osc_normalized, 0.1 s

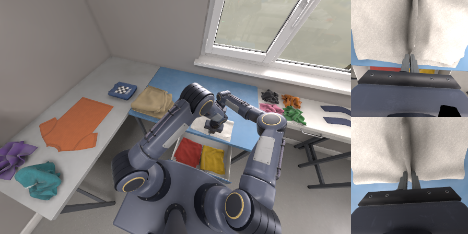R 616 -101 794, -3 1 -100, 3 100 1, 10. L 482 -96 795, 9 -1 -100, -3 -100 1, 3. Base. Camera 41 21 1555, 53 18 -83, 32 -95 0

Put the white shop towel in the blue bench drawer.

[-0.002, -0.001, 0.007, 0.000, 0.000, 0.000, 0.90, 0.002, -0.001, 0.006, 0.000, 0.000, 0.000, 0.98, 0.000, 0.000, 0.000]
